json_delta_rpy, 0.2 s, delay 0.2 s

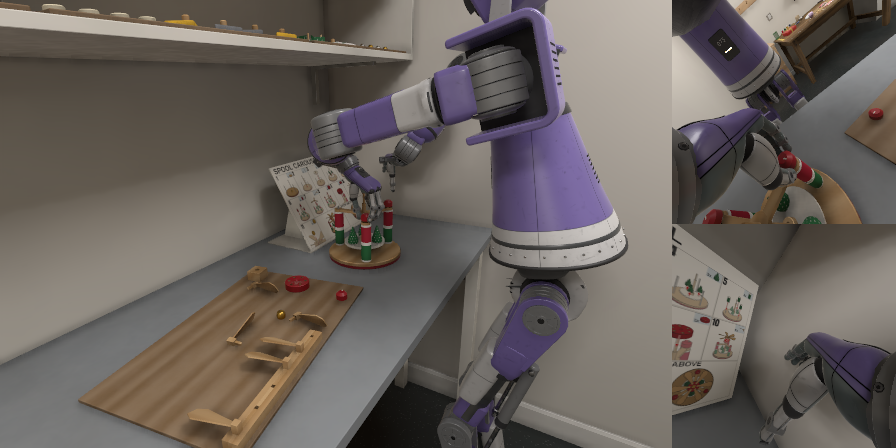R 490 -400 172, 27 -32 -91, 59 -69 42, 96, tips 15 -12 123, 21 106 124, 4 106 125, -13 107 122. L 378 -15 157, -1 -2 -100, 100 -6 -1, 24, tips 15 -27 124, 24 -66 125, 6 -67 126, -10 -43 55. Base. Camera -135 899 501, 53 -78 -33, -84 -54 -4

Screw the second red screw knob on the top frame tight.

{"left": {"position": {"x": -0.1, "y": -1.1, "z": -0.3}, "rotation": {"roll": 0.5, "pitch": 0.5, "yaw": 22.5}, "grip": 0.30, "index": {"index_x": 0.1, "index_y": -0.2, "index_z": 0.0}, "ring": {"ring_x": 0.0, "ring_y": 1.0, "ring_z": 2.1}}}
